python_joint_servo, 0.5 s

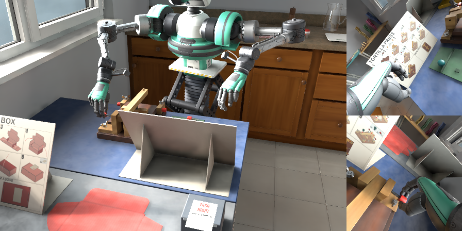R joints 95 37 -100 82 65 -47 41, 644 -128 869, 0 -1 -100, 97 26 0, 14, tips 15 32 124, 23 62 125, 6 61 125, -10 43 56, -22 42 51. L joints 33 100 -29 117 88 -47 13, 470 380 966, 1 0 -100, -98 21 0, 30, tips 15 -24 124, 24 -69 125, 6 -69 126, -10 -40 66, -22 -39 59. Torso joints 235. Base. Camera 1609 800 1542, -76 -45 -46, -51 86 0
right.servo_j([1.657, 0.648, -1.752, 1.427, 1.139, -0.826, 0.721])
right.gripper.move(0.014)
right.move_thumb(0.015, 0.032, 0.124)
right.move_index(0.023, 0.062, 0.125)
right.move_middle(0.006, 0.061, 0.125)
right.move_ring(-0.010, 0.043, 0.056)
right.move_little(-0.022, 0.042, 0.051)
left.servo_j([0.581, 1.742, -0.504, 2.040, 1.542, -0.817, 0.231])
left.gripper.move(0.030)
left.move_thumb(0.015, -0.024, 0.124)
left.move_index(0.024, -0.069, 0.125)
left.move_middle(0.006, -0.069, 0.126)
left.move_ring(-0.010, -0.040, 0.066)
left.move_little(-0.022, -0.039, 0.059)
torso.move(0.235)
base.move(0.000, 0.000, 0.000)

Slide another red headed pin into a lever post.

right.servo_j([1.656, 0.633, -1.749, 1.433, 1.124, -0.836, 0.745])
right.gripper.move(0.000)
right.move_thumb(0.015, 0.050, 0.118)
right.move_index(0.023, 0.053, 0.122)
right.move_middle(0.005, 0.052, 0.121)
right.move_little(-0.021, 0.041, 0.052)
left.move_little(-0.021, -0.039, 0.059)
